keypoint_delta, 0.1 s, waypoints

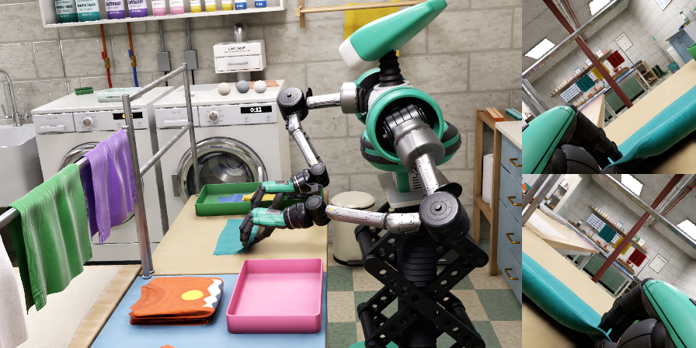R -58 649 1733, -58 81 -5, -81 -58 -7, 0, tips 16 38 124, 22 53 125, 4 51 125, -12 50 121, -28 49 110. L -83 644 1528, -58 80 16, 77 60 -20, 0, tips 16 -37 124, 22 -52 126, 4 -50 126, -12 -49 121, -27 -49 109. Base. Camera 675, -2 29 96, 100 8 0

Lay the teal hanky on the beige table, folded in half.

R499500500506502500498498500t500509497i499496499m500497499r500502500l500502500 L499499501502502498502502498t499495499i499503499m500501499r500498500l499498500 B500500501
